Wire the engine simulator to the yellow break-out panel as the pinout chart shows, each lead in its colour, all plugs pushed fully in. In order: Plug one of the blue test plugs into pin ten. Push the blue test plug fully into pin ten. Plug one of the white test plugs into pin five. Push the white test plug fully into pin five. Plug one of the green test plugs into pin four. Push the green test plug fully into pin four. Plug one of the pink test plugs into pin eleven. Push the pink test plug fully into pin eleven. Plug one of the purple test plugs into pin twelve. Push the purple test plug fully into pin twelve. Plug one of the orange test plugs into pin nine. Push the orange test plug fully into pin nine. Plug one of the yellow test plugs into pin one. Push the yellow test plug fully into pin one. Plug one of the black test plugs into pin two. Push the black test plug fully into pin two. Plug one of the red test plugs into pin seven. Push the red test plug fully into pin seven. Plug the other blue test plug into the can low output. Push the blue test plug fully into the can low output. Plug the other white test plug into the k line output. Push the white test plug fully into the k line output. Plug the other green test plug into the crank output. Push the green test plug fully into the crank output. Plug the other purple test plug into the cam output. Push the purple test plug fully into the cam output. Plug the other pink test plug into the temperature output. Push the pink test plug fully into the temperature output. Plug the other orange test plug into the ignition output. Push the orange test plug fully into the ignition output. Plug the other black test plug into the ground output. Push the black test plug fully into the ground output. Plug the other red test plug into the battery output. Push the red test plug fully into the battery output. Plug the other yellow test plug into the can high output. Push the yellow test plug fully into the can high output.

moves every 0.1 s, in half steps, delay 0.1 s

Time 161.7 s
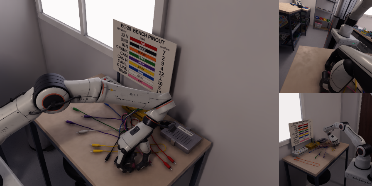C534 R507693396508595470406497465004t524548655i525585657m509561605r486557593l470556584e439603396

R496478503
R492466514
R487460527502498498500
R484462536501498496500
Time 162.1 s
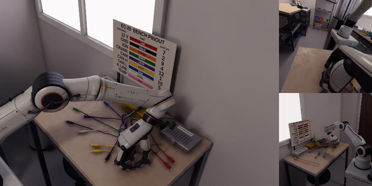C534 R506687398509595470406498465004t524548655i525585657m509561605r486557594l470555584e437600396

R481466538499500496500
R484474534500500498500
R490482522502500498500
R494492511
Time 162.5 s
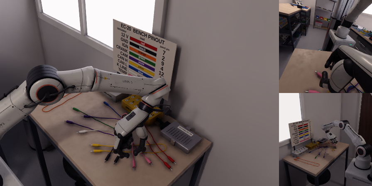C534 R503681406512595471407500464004t524548655i525585657m509561605r486557594l470555584e433597399

R496496503500500500500
hold
hold
R502504498500504498500
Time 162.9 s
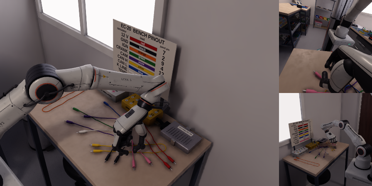C534 R502680407512595471407501464004t524548655i525585657m509561605r486557594l470555584e433597399

R503510495502512498500
R507520495501520496500
R511528494503526495500
R511532492503528495500
